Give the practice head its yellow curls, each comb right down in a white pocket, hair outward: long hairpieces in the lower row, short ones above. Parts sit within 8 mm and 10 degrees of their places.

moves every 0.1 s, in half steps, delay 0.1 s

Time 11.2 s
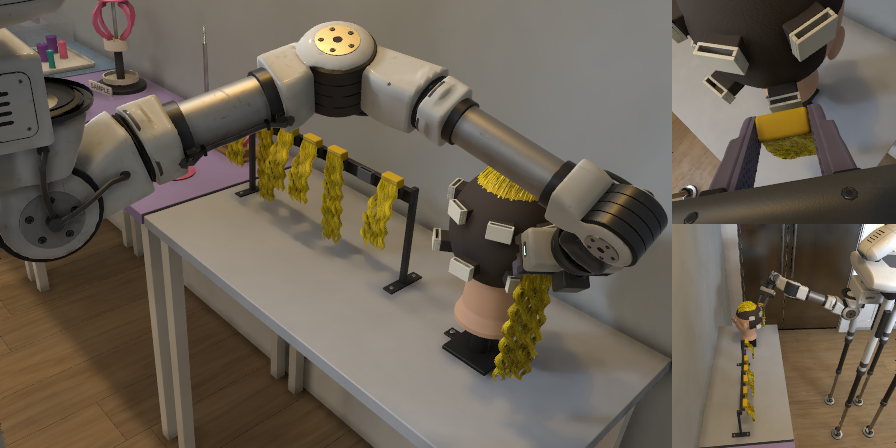C530 R577620435496571571600500505039e507558443

R498514536
R499512522
R500508512
R500506504
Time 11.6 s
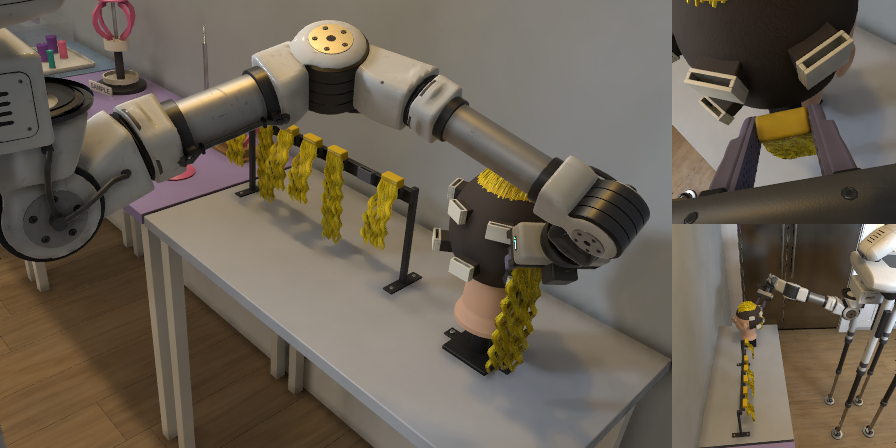C530 R576622441496571571600500505039e505559447

R499508503
R500512500
R500514500
R500518500
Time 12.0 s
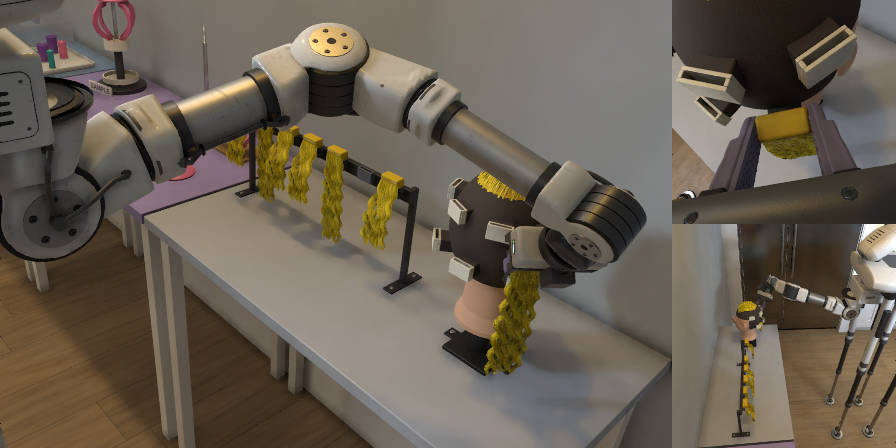C530 R576624442496571571600500505039e505560447

R500522500
R500520500
R500514500
hold
